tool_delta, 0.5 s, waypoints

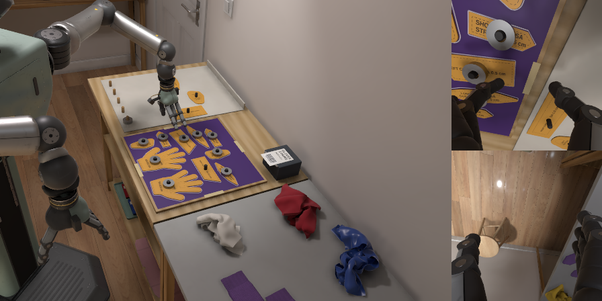R -283 857 657, 0 100 0, 75 0 66, 126, tips 0 -75 145, 23 74 147, 0 74 147, -23 74 147. L -146 1114 1561, 4 100 0, -62 2 79, 61, tips 0 40 145, 23 -102 130, 0 -39 146, -23 -99 132. Base. Camera 1197, 6 63 77, 100 -10 0

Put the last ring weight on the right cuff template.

R500500500 L615647508498504500501t500501500i500500500m500500500r500496496 B500500500
